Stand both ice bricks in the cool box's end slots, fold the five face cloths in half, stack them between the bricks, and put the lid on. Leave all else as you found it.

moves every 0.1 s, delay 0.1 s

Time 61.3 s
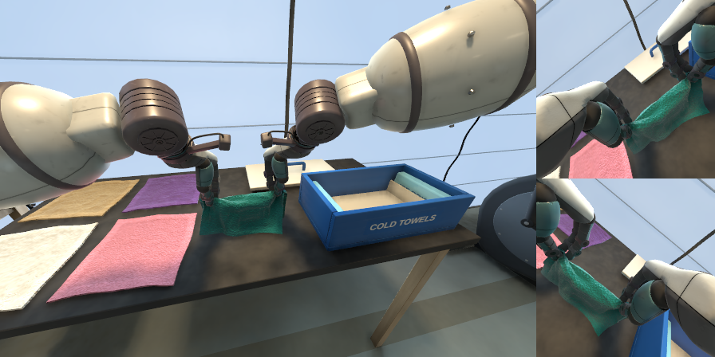C529 R506569358499600500463500593000t523552651i531571654m507568652e620480296 L461569347500600500506500400001t522450651i531428654m506429653e359533272 E489529

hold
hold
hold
R500499500 L500499500
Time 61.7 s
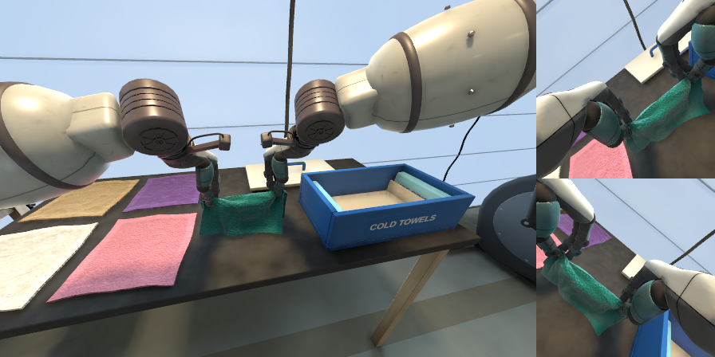C529 R506569358499600500463500593000t523552651i531571654m507568652e620480296 L461569347500600500506500400001t522450651i531428654m506429653e359533272 E489529

R500494500 L500494500
R501487500 L500487500
R501478500 L500478500500501500500
R501472500500501500500 L501472499
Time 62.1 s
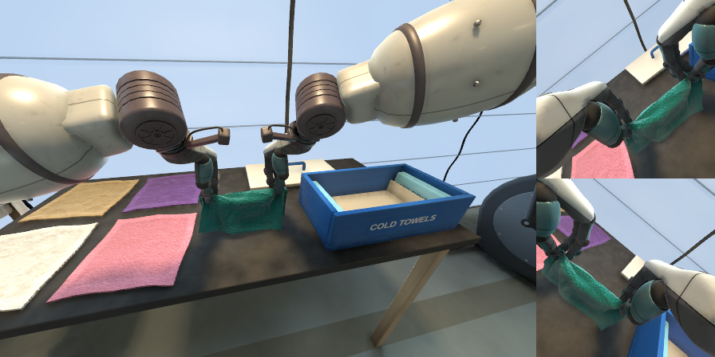C529 R506564358499600500463500593000t523552651i531571654m507568652e621478294 L461564347500600500506500400001t522450651i531428654m506429653e359531272 E489529

R501468499 L501469499e502484500
R502469499 L501469499e504482501
R503469498500501499500 L502469500500501500500e504482501
R504470498 L504470499
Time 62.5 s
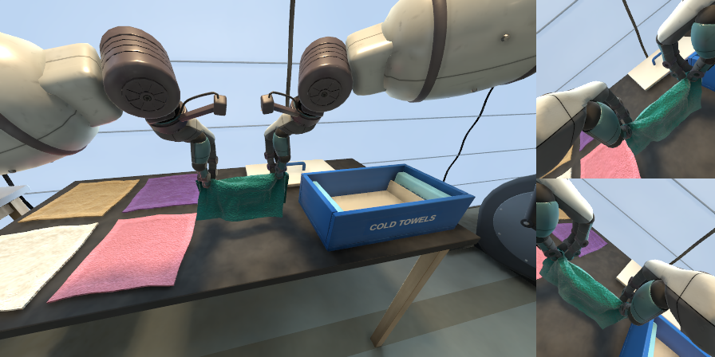C529 R506553358499600500463500593000t523552651i531571654m507568652e622475291 L462553347500600500506500400001t522450651i531428654m506429653e360526272 E489529

R508470497500501500500 L508470499500501500500
R513473495500501500500 L512473497
R520478494 L520478496500501501500
R524483493 L524482495
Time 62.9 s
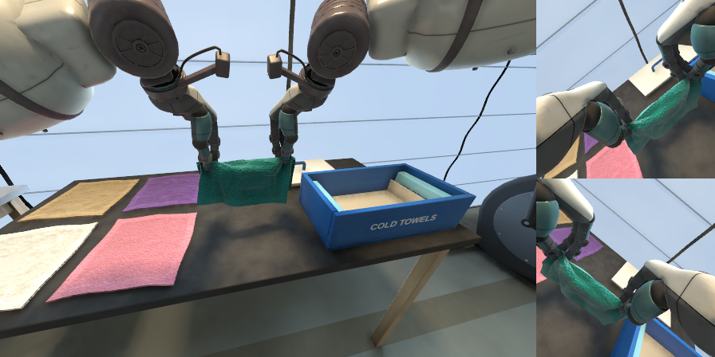C529 R512540356500600500465500594000t523552651i531571654m507568652e626473283 L467541346500600500504500400001t522450651i531428654m506429653e365518275 E489529

R527487493e525512485 L528487494500501500500e518485514
R529489494499501500500e525515486 L528489494e518485513
R529491494 L529491494e519487514
R529493493 L529492494e521488515
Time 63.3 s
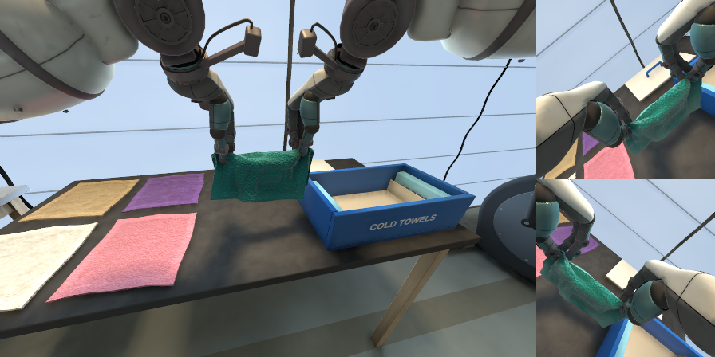C529 R523536353500600500466500594000t523552651i531571654m507568652e636479277 L478536343500600500503500400001t522450651i531428654m506429653e373513281 E489529

R530494493 L530493494
R530495494 L530495493500501500500
R530495494 L530496494
R530496494500501500500 L530497494
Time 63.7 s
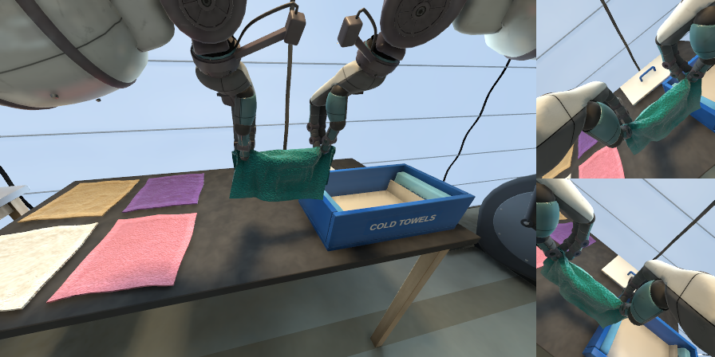C529 R535534350499600500466500594000t523552651i531571654m507568652e646486270 L490534341500600500502500400001t522450651i531428654m506429653e382509287 E489529

R530497493 L530498494e524489513
R529498494 L530498493
R524499495 L525498495
R517500496 L518500496
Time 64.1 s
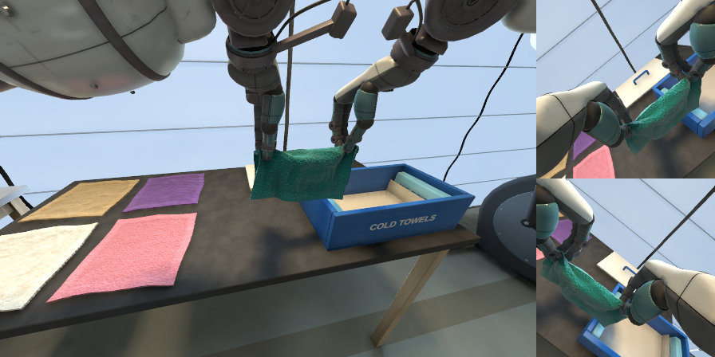C529 R547533348499600500467500594000t523552651i531571654m507568652e654495264 L502533338500600500502500400001t522450651i531428654m506429653e391505293 E489529

R509500498 L508500499
hold
hold
hold
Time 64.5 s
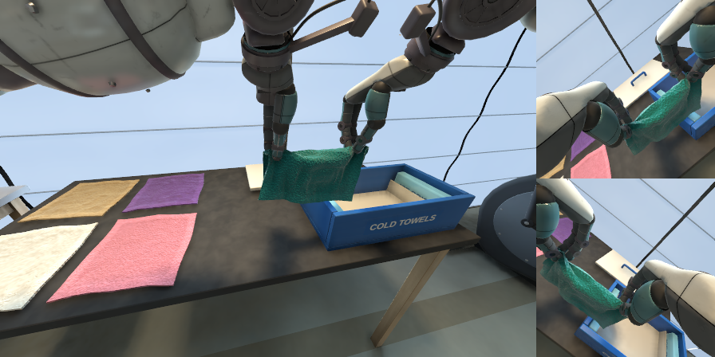C529 R549533347499600500467500594000t523552651i531571654m507568652e656497263 L504533338500600500502500400001t522450651i531428654m506429653e393505294 E489529

hold
hold
hold
hold
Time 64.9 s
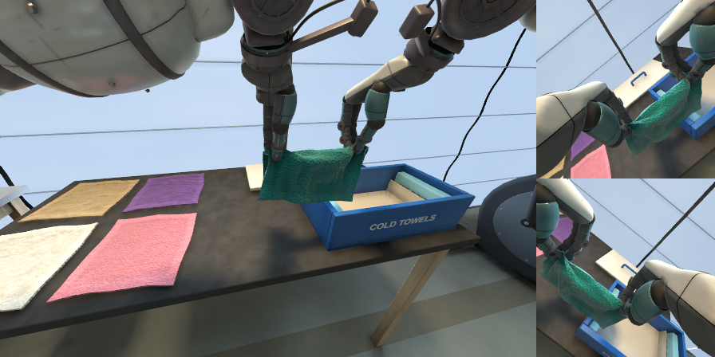C529 R549533347500600500467500594000t523552651i531571654m507568652e656496263 L504533338500600500502500400001t522450651i531428654m506429653e393505294 E489529

hold
hold
hold
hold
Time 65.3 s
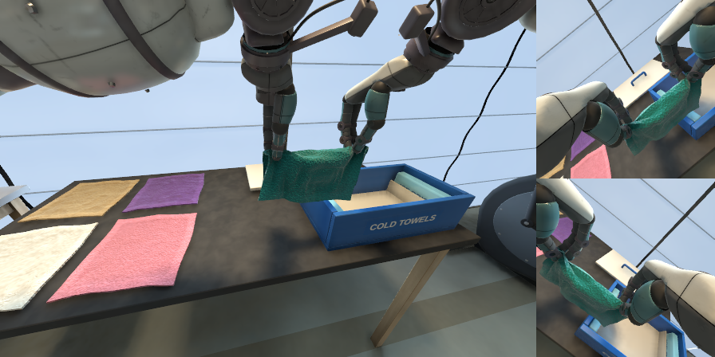C529 R549533347500600500467500594000t523552651i531571654m507568652e656496263 L504533338500600500502500400001t522450651i531428654m506429653e393505294 E489529

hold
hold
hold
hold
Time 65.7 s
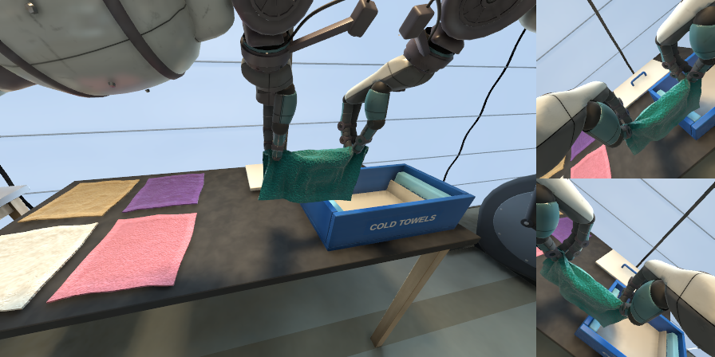C529 R549533347500600500467500594000t523552651i531571654m507568652e656496263 L504533338500600500502500400001t522450651i531428654m506429653e393505294 E489529

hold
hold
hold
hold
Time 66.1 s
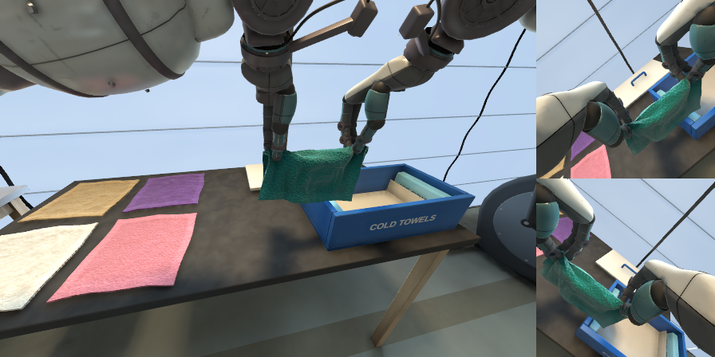C529 R549533347500600500467500594000t523552651i531571654m507568652e656496263 L504533338500600500502500400001t522450651i531428654m506429653e393505294 E489529

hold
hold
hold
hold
B500499500
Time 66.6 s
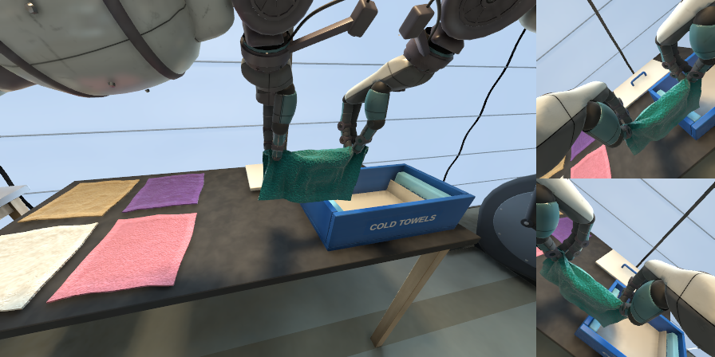C529 R549533347500600500467500594000t523552651i531571654m507568652e656496263 L504533338500600500502500400001t522450651i531428654m506429653e393505294 E489529

B500495500
B500490500
B500485500
B500480500
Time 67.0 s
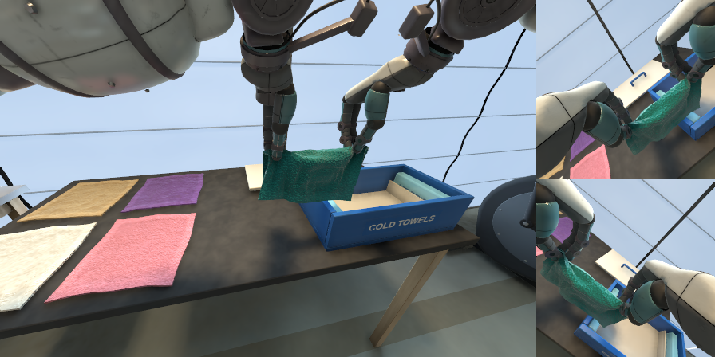C529 R549532347500600500467500594000t523552651i531571654m507568652e656496263 L504533338500600500502500400001t522450651i531428654m506429653e394505294 E489529

B500475500
B500471500
B500468500
B500466500
